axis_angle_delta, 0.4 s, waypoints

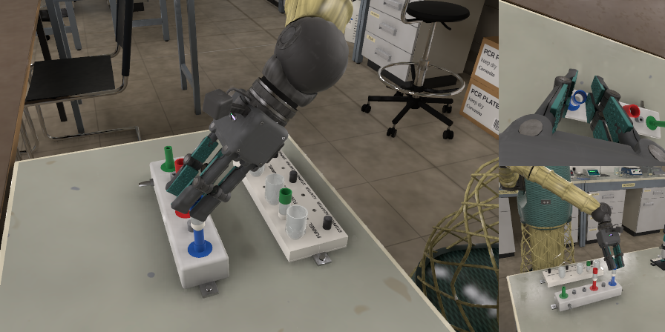R 867 260 145, 65 15 -74, 23 -97 1, 25. Camera 843 707 497, -9 -82 -57, -99 11 1

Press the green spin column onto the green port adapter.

position: -3.3 -1.1 2.3; gripper: 2.5
